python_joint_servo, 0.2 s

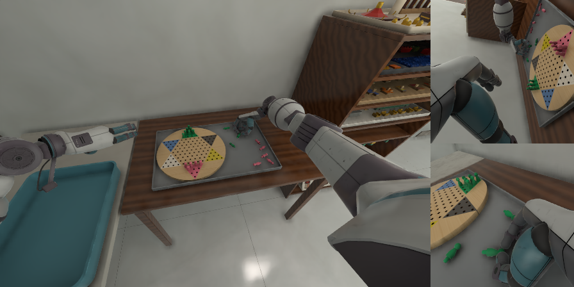R joints 77 40 -51 24 116 -82 -44, 767 -489 8, -39 57 -72, 88 46 -12, 1, tips 26 42 134, 27 71 136, 9 56 78. L joints 63 51 -42 114 80 -40 -67, 730 112 266, 72 -24 -66, 12 97 -22, 119, tips 21 14 152, 30 -130 154, 6 -130 154. Torso joints 482. Base. Camera 187 -35 685, 62 -30 -72, -44 -90 0
right.servo_j([1.350, 0.699, -0.893, 0.410, 2.028, -1.427, -0.769])
right.gripper.move(0.001)
right.move_thumb(0.026, 0.042, 0.134)
right.move_index(0.027, 0.071, 0.136)
right.move_middle(0.009, 0.056, 0.078)
left.servo_j([1.095, 0.899, -0.740, 1.997, 1.394, -0.691, -1.174])
left.gripper.move(0.119)
left.move_thumb(0.021, 0.014, 0.152)
left.move_index(0.030, -0.130, 0.154)
left.move_middle(0.006, -0.130, 0.154)
torso.move(0.482)
base.move(0.000, 0.000, 0.000)

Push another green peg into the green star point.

right.servo_j([1.286, 0.775, -0.902, 0.597, 2.062, -1.323, -0.831])
right.gripper.move(0.009)
right.move_thumb(0.026, 0.036, 0.134)
right.move_index(0.026, 0.079, 0.136)
right.move_middle(0.009, 0.056, 0.081)
left.servo_j([1.093, 0.898, -0.742, 1.997, 1.392, -0.690, -1.173])
left.move_thumb(0.021, 0.013, 0.152)
torso.move(0.483)
